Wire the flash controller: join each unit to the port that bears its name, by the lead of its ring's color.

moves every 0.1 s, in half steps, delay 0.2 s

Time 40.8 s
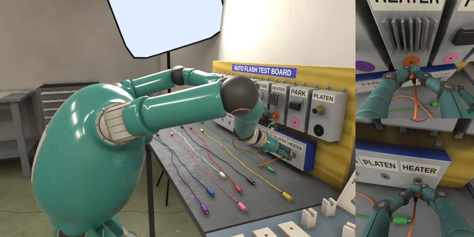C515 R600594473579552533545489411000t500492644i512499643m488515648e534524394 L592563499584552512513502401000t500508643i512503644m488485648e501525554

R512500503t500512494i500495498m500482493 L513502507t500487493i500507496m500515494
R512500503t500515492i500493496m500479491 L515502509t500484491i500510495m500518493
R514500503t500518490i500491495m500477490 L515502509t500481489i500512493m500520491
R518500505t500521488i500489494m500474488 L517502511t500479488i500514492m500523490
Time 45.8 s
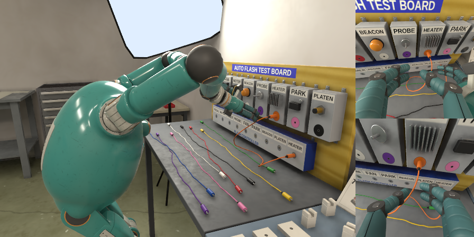C515 R572563497578553533545489411020t500481645i512518646m488519647e515506407 L554541515584552512513502401020t500519645i512482646m488482647e489508579

B504536500
B504534500
B504532501
B504529501
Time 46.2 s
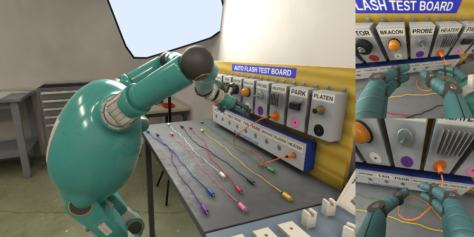C515 R568562513578553533545489411020t500481645i512518646m488519647e511506423 L551541531584552512513502401020t500519645i512482646m488482647e486508595

B503526500
B503523500
B502519500
B501514500
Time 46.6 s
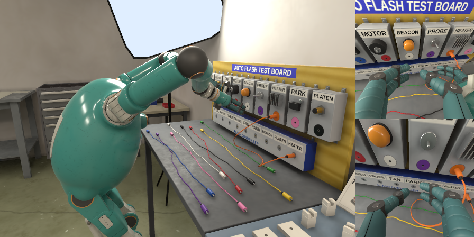C515 R566563526578553533545489411020t500481645i512518646m488519647e509506436 L549541543584552512513502401020t500519645i512482646m488482647e483508608

B501510500
hold
hold
hold
